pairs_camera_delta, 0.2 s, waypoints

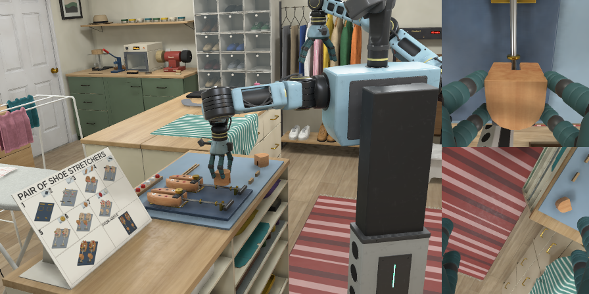R 392 -359 1810, 4 95 31, -99 7 -7, 112, tips 19 -66 131, 19 66 131, -19 66 131, -19 -66 131. L 2 97 1710, 5 95 31, 40 -30 87, 48, tips 18 32 131, 19 -32 131, -19 -29 131, -19 30 131. Base. Camera 1605, -5 -95 -31

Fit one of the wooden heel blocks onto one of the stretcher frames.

R: position x=+0 y=+0 z=+0 index index_x=+0 index_y=+0 index_z=+0 middle middle_x=+0 middle_y=+0 middle_z=+0 ring ring_x=+0 ring_y=+0 ring_z=+0 | L: position x=+1 y=+3 z=-3 rotation rx=+1.9 ry=-2.0 rz=+3.2 grip=-15 thumb thumb_x=+0 thumb_y=-12 thumb_z=-2 index index_x=+0 index_y=+22 index_z=-6 middle middle_x=+0 middle_y=+19 middle_z=-5 ring ring_x=+0 ring_y=-19 ring_z=-5 | base forward=+0 left=+0 turn_left=+0.0
